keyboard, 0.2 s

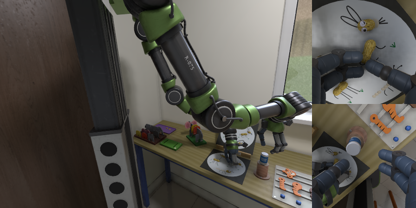R 487 418 577, 0 100 0, 12 0 -99, 43, tips 0 -31 146, 12 30 147, -12 30 147. L 375 589 688, 0 100 0, -9 0 -100, 2, tips 0 10 130, 12 -10 131, -12 -7 130. Base. Camera 1381, -3 27 96, 100 9 0

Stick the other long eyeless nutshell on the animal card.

L> d1 f3 w1 e1 x2
